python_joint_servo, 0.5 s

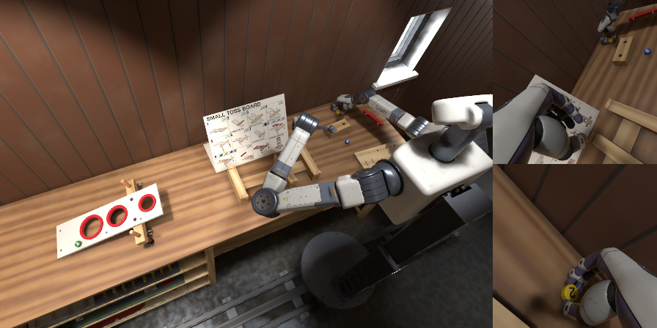R joints 41 23 -35 52 42 -45 -6, 700 -260 25, 0 0 -100, 97 25 0, 18, tips 16 28 124, 23 63 125, 6 60 125, -11 43 56, -22 42 51. L joints 35 54 -27 131 63 -84 19, 452 198 302, -1 0 -100, -82 58 1, 14, tips 15 -32 124, 21 -62 125, 4 -62 125, -12 -62 121, -27 -64 109. Torso joints 808. Base. Camera -190 827 1362, 48 -27 -84, -42 -91 6
right.servo_j([0.712, 0.395, -0.605, 0.911, 0.727, -0.793, -0.099])
right.gripper.move(0.018)
right.move_thumb(0.016, 0.028, 0.124)
right.move_index(0.023, 0.063, 0.125)
right.move_middle(0.006, 0.060, 0.125)
right.move_ring(-0.011, 0.043, 0.056)
right.move_little(-0.022, 0.042, 0.051)
left.servo_j([0.610, 0.945, -0.467, 2.289, 1.100, -1.461, 0.323])
left.gripper.move(0.014)
left.move_thumb(0.015, -0.032, 0.124)
left.move_index(0.021, -0.062, 0.125)
left.move_middle(0.004, -0.062, 0.125)
left.move_ring(-0.012, -0.062, 0.121)
left.move_little(-0.027, -0.064, 0.109)
torso.move(0.808)
base.move(0.000, 0.000, 0.000)

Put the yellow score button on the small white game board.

right.servo_j([0.674, 0.482, -0.632, 1.283, 0.679, -1.045, 0.009])
right.gripper.move(0.003)
right.move_thumb(0.016, 0.040, 0.121)
right.move_index(0.023, 0.057, 0.123)
right.move_middle(0.006, 0.052, 0.122)
right.move_ring(-0.011, 0.044, 0.056)
left.servo_j([0.609, 0.946, -0.467, 2.289, 1.101, -1.460, 0.323])
left.gripper.move(0.015)
left.move_middle(0.003, -0.061, 0.125)
